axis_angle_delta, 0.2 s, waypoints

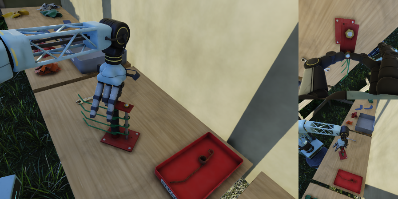R 616 269 228, -6 -9 -99, -58 -80 11, 13, tips 0 -21 158, 30 95 176, 0 16 160, -30 108 170. Base. Camera 534 -294 716, 30 71 -64, 94 -33 9

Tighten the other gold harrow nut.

position: 0.0 0.0 0.7; gripper: 1.5; thumb: 0.0 -0.1 0.0; index: 0.0 0.0 0.0; middle: 0.0 0.1 0.0; ring: 0.0 0.1 -0.1
base: 0.0 0.0 0.0
